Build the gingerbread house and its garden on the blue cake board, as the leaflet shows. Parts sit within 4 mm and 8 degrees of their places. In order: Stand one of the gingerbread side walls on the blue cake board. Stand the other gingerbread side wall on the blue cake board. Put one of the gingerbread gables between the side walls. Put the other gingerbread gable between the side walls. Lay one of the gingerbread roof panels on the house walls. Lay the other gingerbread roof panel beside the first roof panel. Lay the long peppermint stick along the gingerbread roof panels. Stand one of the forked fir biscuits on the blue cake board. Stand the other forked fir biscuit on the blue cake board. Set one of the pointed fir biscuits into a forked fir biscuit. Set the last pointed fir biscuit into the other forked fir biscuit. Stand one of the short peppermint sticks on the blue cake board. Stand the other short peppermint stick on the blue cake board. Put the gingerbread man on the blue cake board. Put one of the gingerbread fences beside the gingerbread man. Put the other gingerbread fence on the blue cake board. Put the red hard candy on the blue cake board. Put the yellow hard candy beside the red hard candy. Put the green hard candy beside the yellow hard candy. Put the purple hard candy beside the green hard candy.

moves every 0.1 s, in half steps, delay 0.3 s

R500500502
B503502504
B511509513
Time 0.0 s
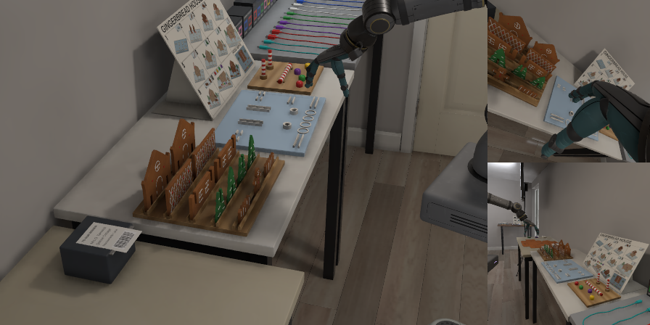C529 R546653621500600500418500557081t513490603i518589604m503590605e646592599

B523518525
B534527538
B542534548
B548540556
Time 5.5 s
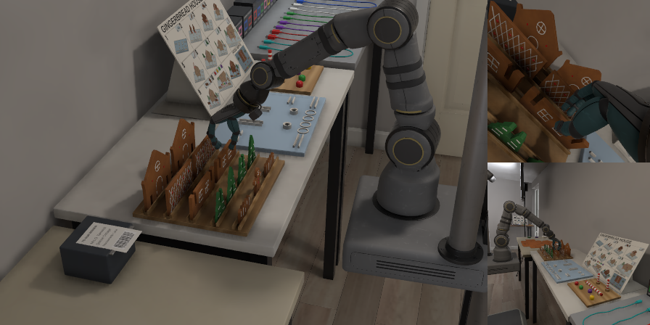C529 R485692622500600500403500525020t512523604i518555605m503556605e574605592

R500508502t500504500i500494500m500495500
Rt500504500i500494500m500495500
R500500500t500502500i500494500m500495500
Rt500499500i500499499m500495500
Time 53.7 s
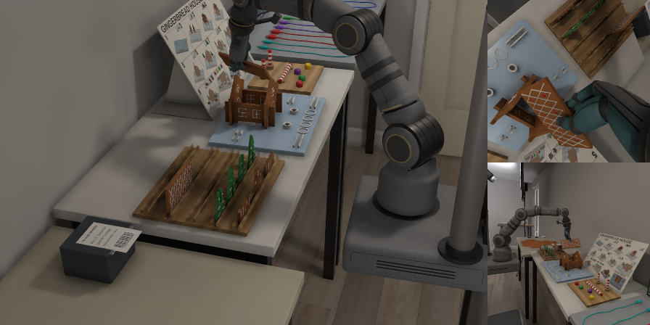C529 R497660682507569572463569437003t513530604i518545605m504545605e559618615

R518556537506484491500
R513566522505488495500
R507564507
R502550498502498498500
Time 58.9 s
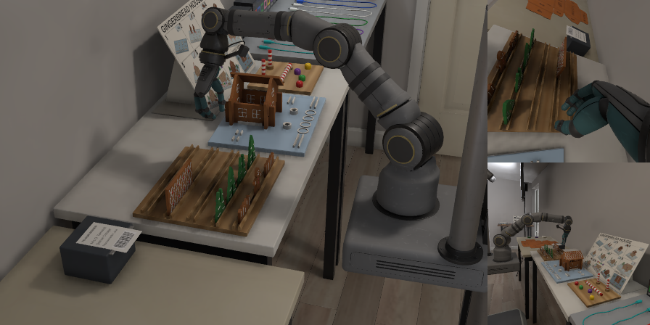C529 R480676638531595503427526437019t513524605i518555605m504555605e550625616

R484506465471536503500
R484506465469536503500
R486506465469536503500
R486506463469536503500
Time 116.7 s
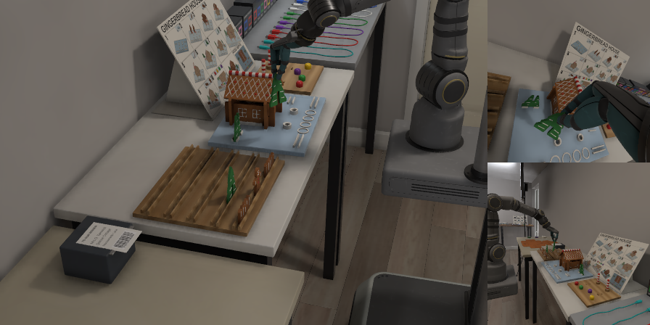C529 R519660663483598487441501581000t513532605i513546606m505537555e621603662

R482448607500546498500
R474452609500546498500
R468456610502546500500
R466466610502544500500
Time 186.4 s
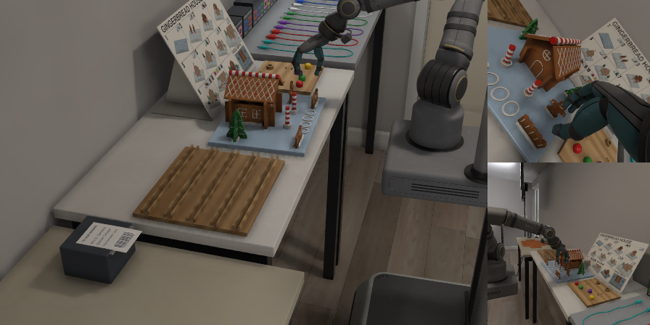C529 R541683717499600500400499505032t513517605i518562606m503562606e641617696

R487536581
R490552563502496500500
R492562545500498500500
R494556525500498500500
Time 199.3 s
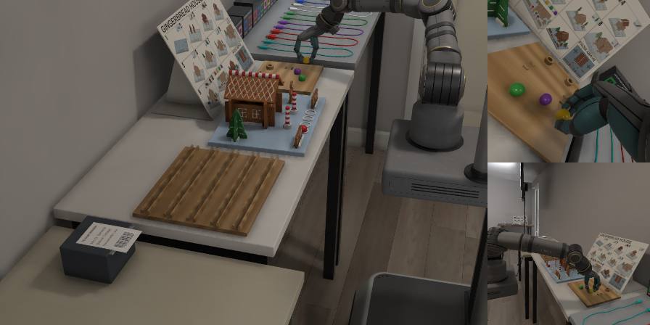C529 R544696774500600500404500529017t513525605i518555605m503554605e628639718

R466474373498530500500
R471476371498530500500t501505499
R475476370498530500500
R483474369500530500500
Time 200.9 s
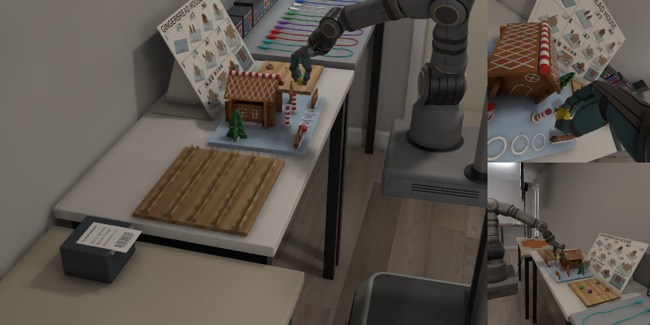C529 R536681695500600501440499580016t513525605i518555606m503553605e614609633

R503558460498508498500
R502564474500506500500
R500562486500504500500
R501550494
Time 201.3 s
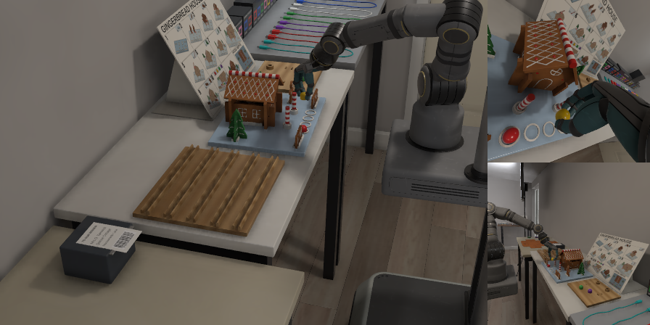C529 R537687683500600500447500585016t513525605i518555606m503553605e616615622

R500532498
hold
hold
hold
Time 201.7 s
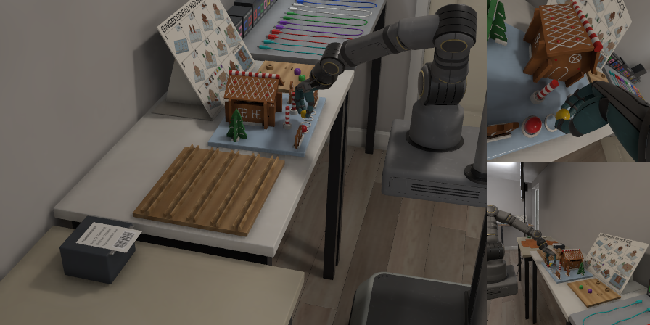C529 R537698679500600500450500586016t513525605i518555606m503553605e612618619

R500504502
R502510502
R502516502
R504518503
R502516502
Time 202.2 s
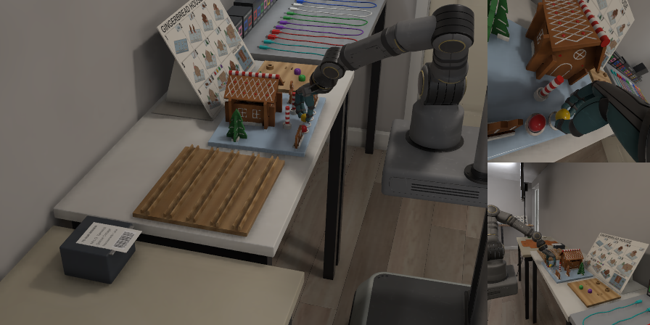C529 R537700679500600500450500586016t513525605i518555606m503553605e612618619

R502514502
Rt499505499i499496499
hold
hold
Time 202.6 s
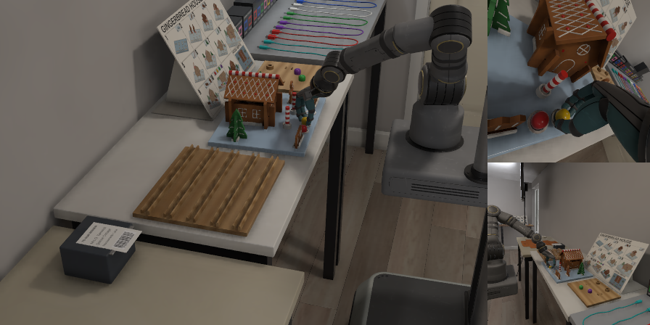C529 R538703679500600500450500586016t513525605i518555606m503553605e610618619

Rt500503499i500498499m500499500
Rt501500500i501500500m501500500
Rt501499500i500501500m500501500
Rt500498500i500502500m500502500
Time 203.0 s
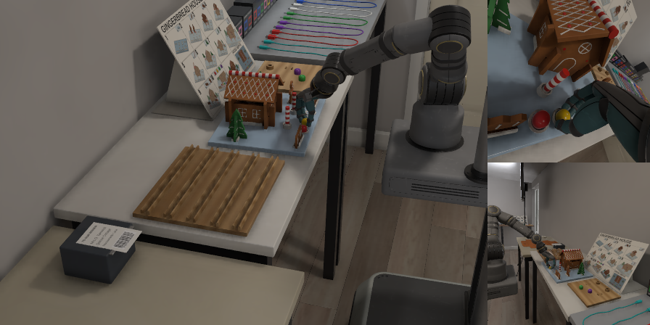C529 R538703679500600500450500586016t512525605i517555605m503553605e610618619

Rt500498500i500503500m500503500
Rt500497500i500504501m500504501
Rt500497500i500505500m500505501
Rm499506501
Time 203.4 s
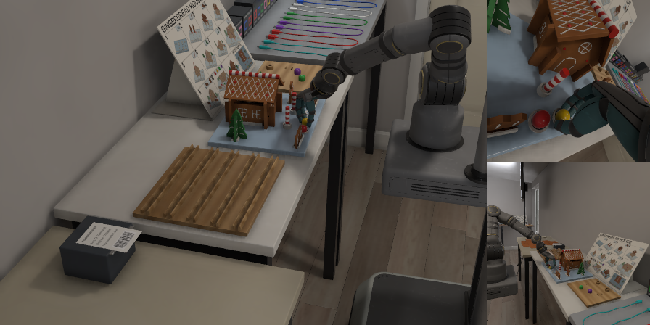C529 R538703679500600500450500586019t513523605i518556605m503553604e610618619

Ri500501500
Ri500499500m499505502
R500494502t500496500i500501500m500504501
R500484502t500497500m501505501
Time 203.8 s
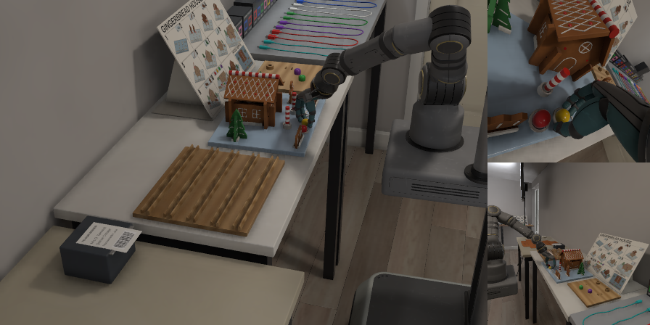C529 R538704679500600500450500586025t513520605i518560605m503556604e610618619

R500464502m501505501
R499440504m501501500
R499418516500498500500m500499500
R500402538500494500500
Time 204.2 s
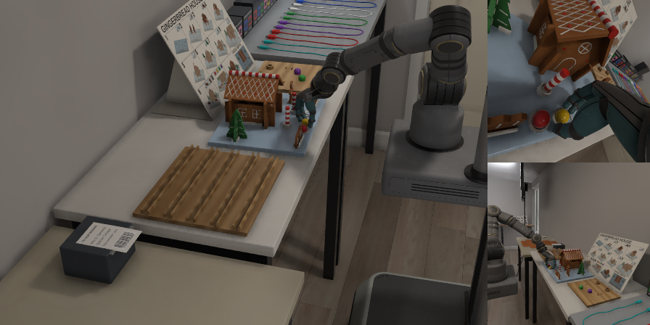C529 R538703679500600500450500586031t513518605i518561605m503561605e610618619

R499408569500488500500
R501432602500484500500
R502466624500480500500
R502496634500478500500e480448622
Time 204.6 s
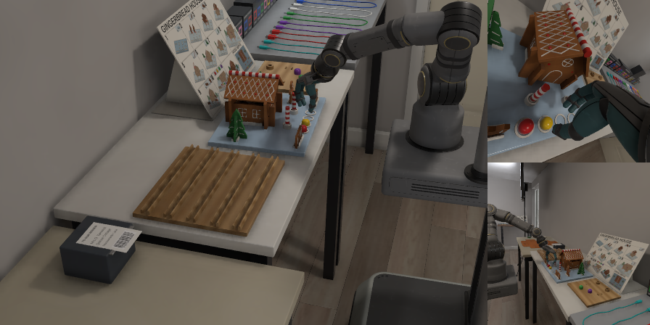C529 R538690681500600500448500586032t513517605i518562605m503562605e616616621

R502514636500474500500e482454643
R502524636500470500500e494466659
R502526634502464500500e506482669
R501526628502460500500
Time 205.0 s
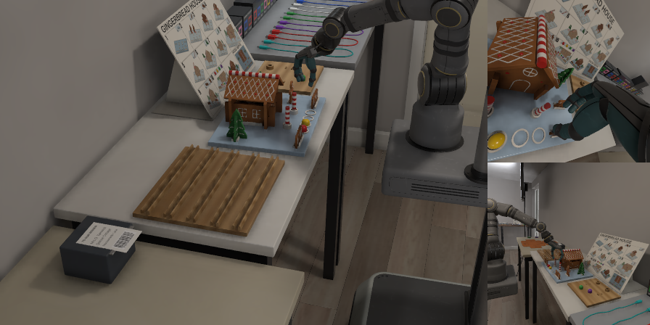C529 R538682700500600499439500579032t513517605i518562605m503562605e614607636

R500526622502456500500
R501526616500454502500
R500526609500454502500
R501526602500458502500
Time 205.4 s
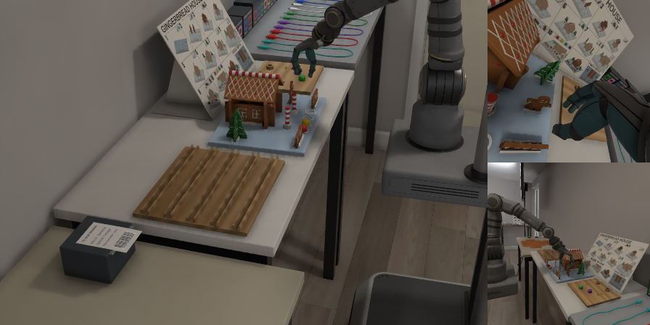C529 R539686723501600500424501565032t513517605i518562605m503562605e615603665

R501528591502462500500
R501532581502466500500
R500534563502472500500
R500532538
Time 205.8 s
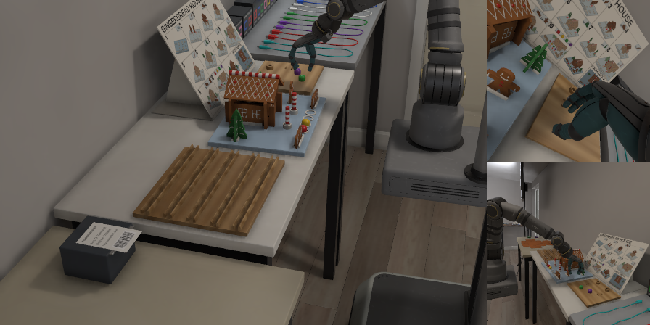C529 R539690743500600499409500542032t513517605i518562605m503562605e621611693

R499524516500492500500
hold
hold
hold
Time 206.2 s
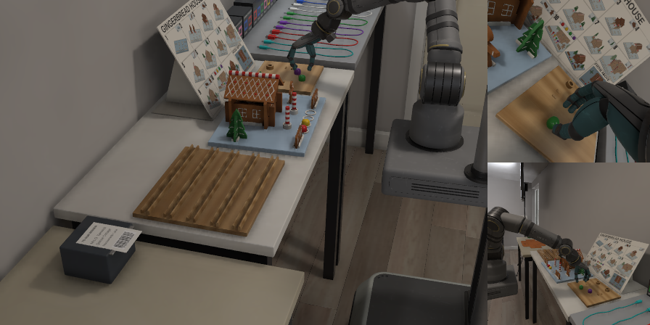C529 R540696755500600500403500525032t513517605i518562605m503562605e624622707

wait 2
R500506500
R500514500t500502500i500498500m500498500
R500524500t500505499i500497499
R498530500t500503500i500498500m500498500
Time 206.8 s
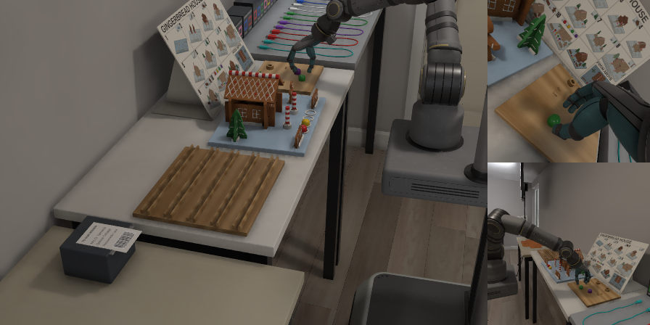C529 R540698756500600500403500524032t513517605i518562605m503562605e624624708

R500530500t500505500i500496500m500495500
R500524500m500495500
Rt500504500i500496500m500495500
Rt500504500i500495500m500495500
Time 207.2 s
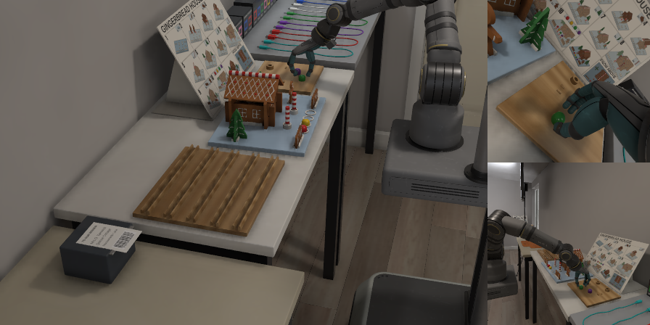C529 R540702756500600500403500525026t513521604i518559605m503560605e624625709

R498500500t500504500m500495500
Rt500499500i500501500m500494500
Rt500504499i500498499m500499499
Rt500507498i500497499
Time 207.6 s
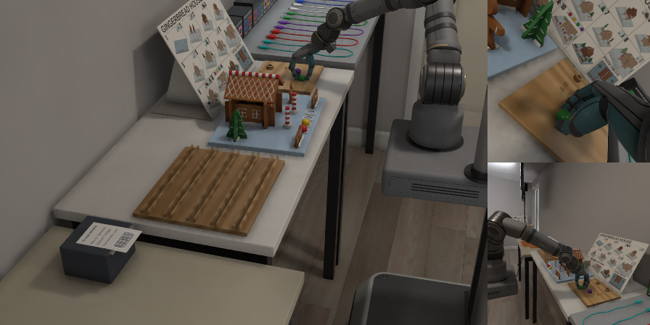C529 R540704756500600500403500524018t513524605i518555605m503554606e624626710

Rt500507498
R500494500m500498500
R500484500m500497499
R502472488500498502500
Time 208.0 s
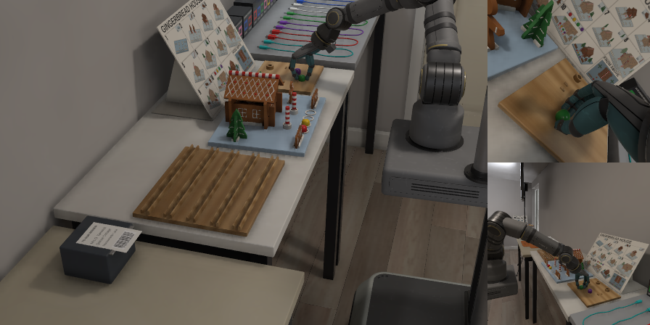C529 R540704756500600500403500524017t513525605i518555605m503553605e624626710

R508462467500494502500
R517456436500488500500
R525454409500482500500e537452445
R531456390500476500500i499496499
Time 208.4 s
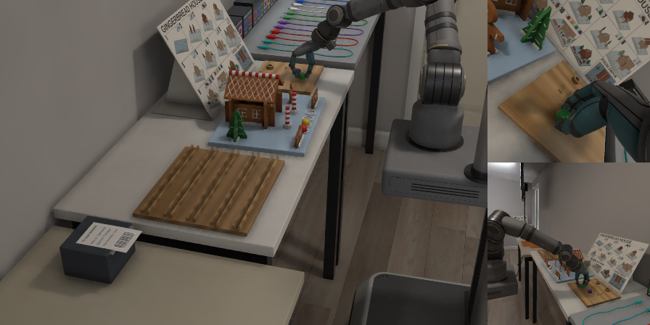C529 R540701755500600500403500524016t513525604i518555605m503553605e624625710

R532458380500474500500t501506499
R529460375500474498500
R521460374498472498500i500496499
R507460373498472498500
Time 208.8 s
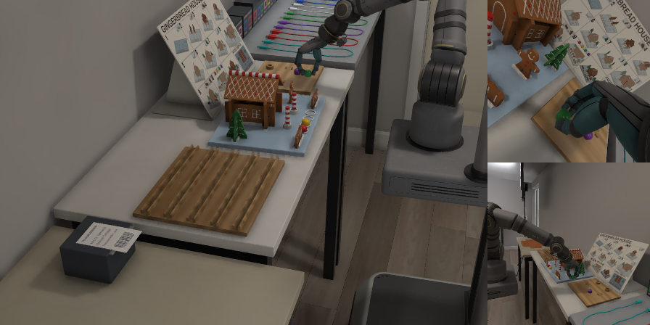C529 R544693739499600500401499513016t513525604i518554605m503553605e631618701

R492458375498470500500
R480464377498472500500
R473474384498472500500
R470492398498474500500
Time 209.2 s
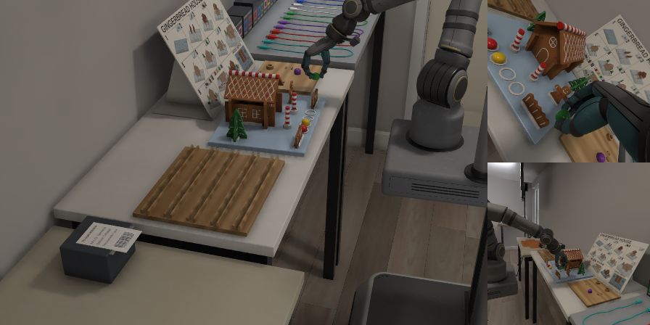C529 R547686717500600501400500497016t513525605i518554605m503553605e638612689

R474510415498478500500
R479532434498482500500
R484550451498488500500
R489562466500492500500
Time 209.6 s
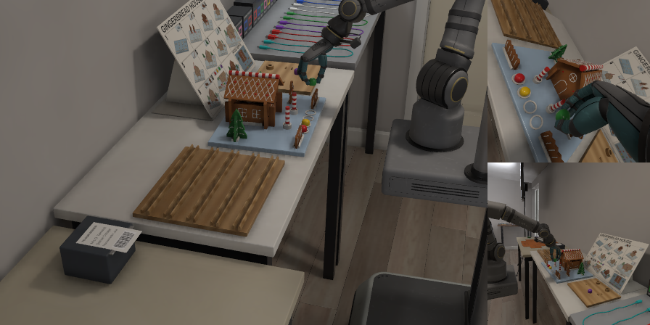C529 R543683697500600501402500481016t513525605i518554605m503553605e639610685

R493568479
R496562489500498500500
R497550495
R498532500
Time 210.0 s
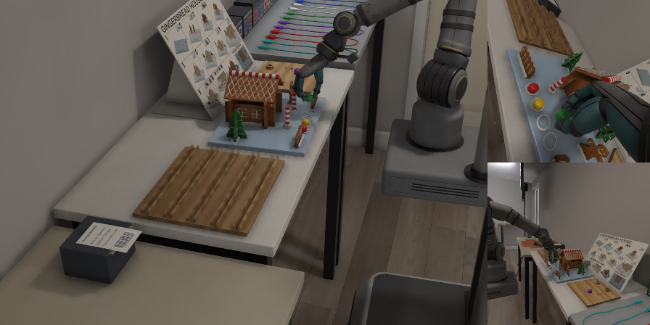C529 R540691689500600500404500474016t513525605i518554605m503553605e634609687

hold
R500504502
hold
hold
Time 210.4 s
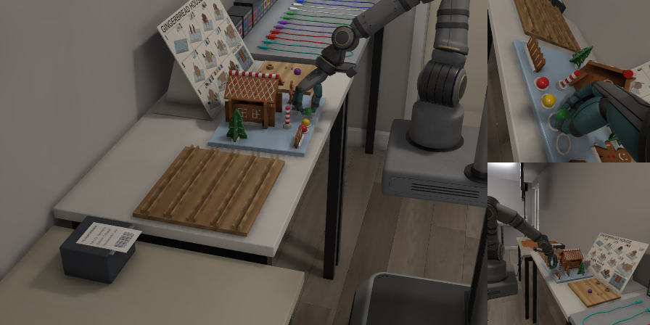C529 R540700688501600500404501473016t513525605i518554605m503553605e630610690

R500504502
R500510502
R502516502
R502516502
R502516502t499506498
R500512502
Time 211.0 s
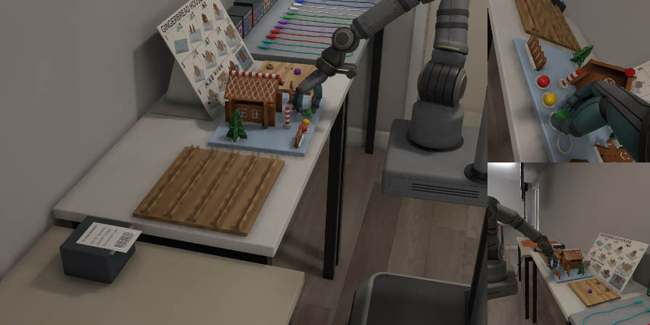C529 R540701688501600500404500473016t513525605i518554605m503553605e629610691

R500508502
hold
hold
Rt500505499i500497499m500499500
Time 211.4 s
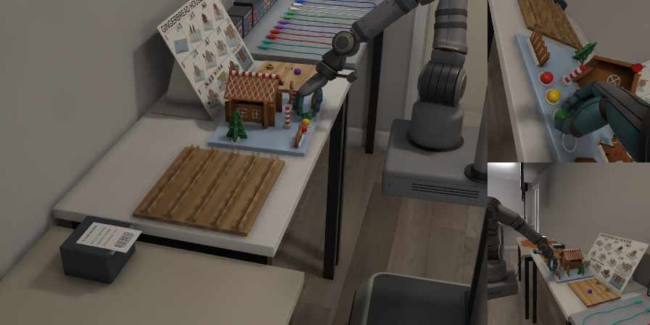C529 R540703688500600500404500473016t512525604i518554605m503553605e628611692

Rt500502500i500499500
Rt500499500i500501500m500501500
Rt500499500i500502500m500502500
Rt500498500i500502500m500503500
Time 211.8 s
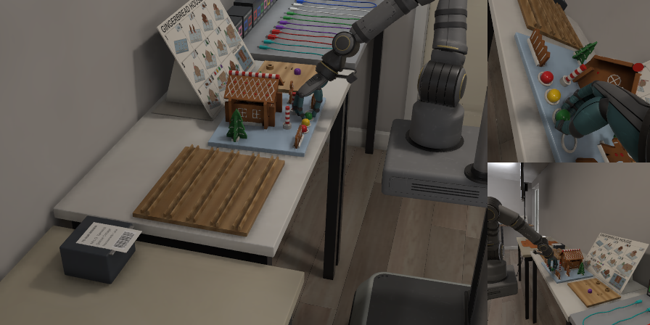C529 R540703688500600500404500473016t512524604i518554605m503552605e628611692

Rt500498500i500503500m500503501
Rt500498500i500503500m500504501
Ri500503500m500504501
Ri500501500m500505501
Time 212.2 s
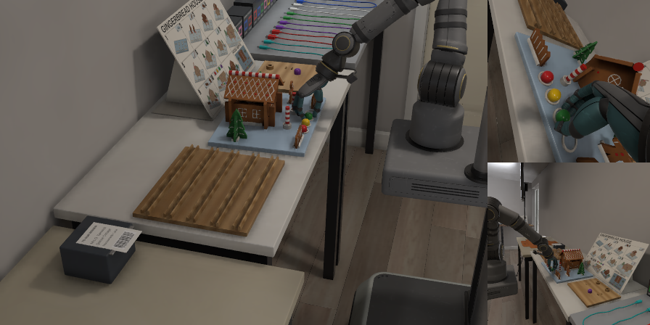C529 R540704688500600500404500473020t512522605i518556605m503553604e628611692

hold
R498500500t500498500i500501500m499506502
R498492500t501496500i500503500m500510502
R498480500m500510502
R500454502m500503500
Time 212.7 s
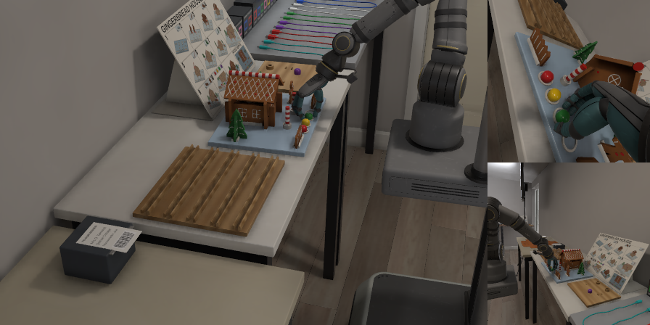C529 R541704688500600500404500473024t512521605i518559605m503556604e628611692

R503432507m500498499
R509410522500502500500
R519402542500504500500
R533416570500508498500
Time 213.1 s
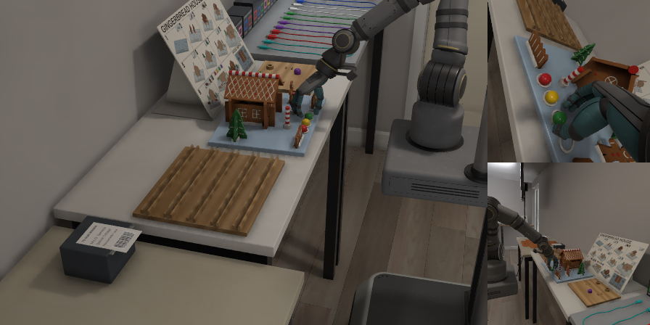C529 R540700688500600500404500473033t513517605i518561605m503565606e630611691

R545442595498510498500
R553476610499512496500
R553500618499514496500
R543518621501516494500
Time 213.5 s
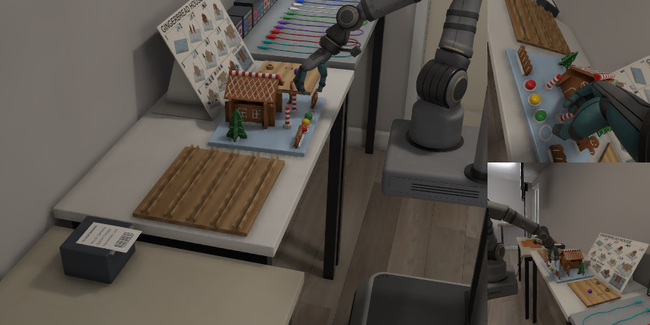C529 R543685694500600500403500475032t513517605i518562605m503562605e639610686

R526524624501520494500e486514536
R503526626501522492500
R481526627501526492500
R461524625501526492500
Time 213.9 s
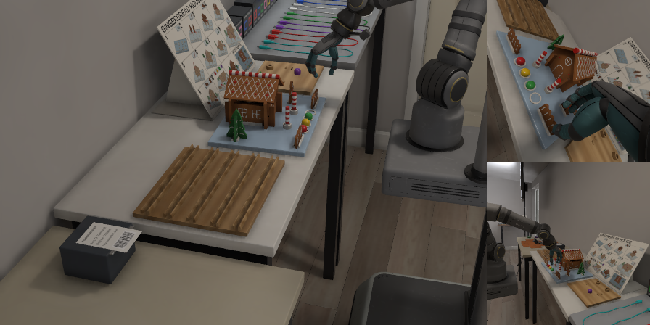C529 R553682714502600499401502483032t513517605i518562605m503562605e644613688

R449522621501528492500
R444522616503528492500
R444522608503528494500
R447522597503524494500
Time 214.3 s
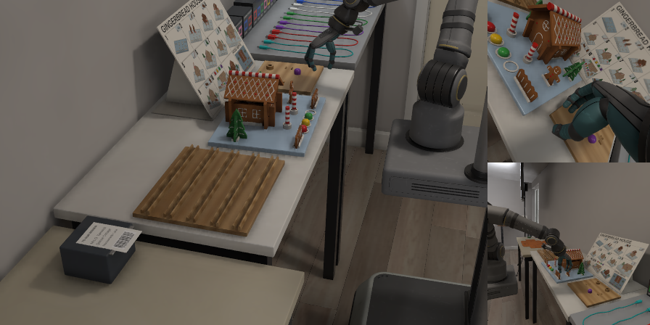C529 R552687736507600498400507497032t513517605i518562605m503562605e636616698

R453522586503522496500
R459524574503518496500
R465526565503516496500
R474528544501512496500
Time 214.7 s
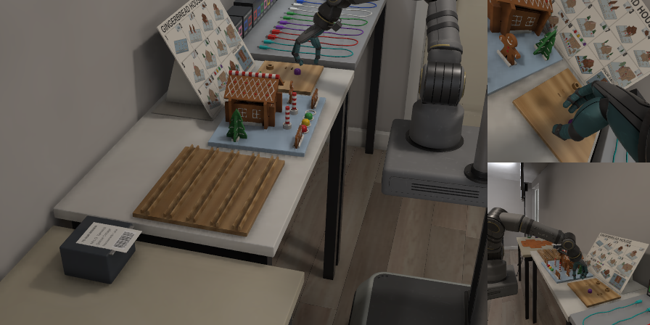C529 R543691756511599497401511513032t513517605i518562605m503562605e623624708

R484526524e483532517
R493516507
hold
R498500500
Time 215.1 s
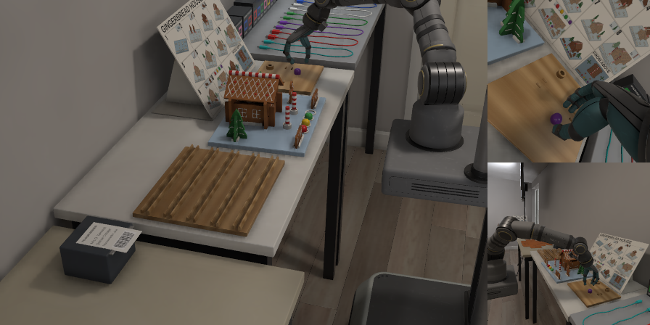C529 R537695768513599496404514523032t513517605i518562605m503562605e614632714

hold
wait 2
R500506500
R500514500t500502500i500498500m500498500
R500524500t500504499i500499500m500499500
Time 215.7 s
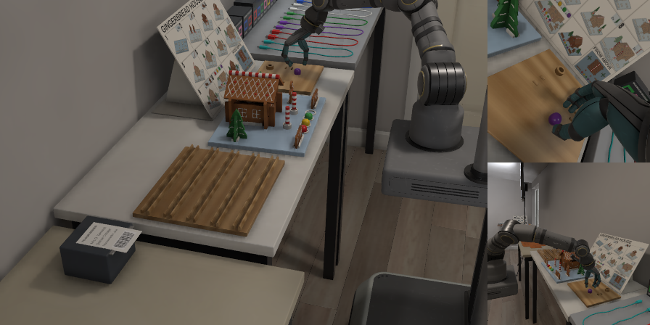C529 R536698769514599496404514524032t513517605i518562605m503562605e614634716

R500530500t500506499i500498500
R500530500t500504500i500496500m500496500
R498524500
R498512500502502502500t500502500i500496500m500496500
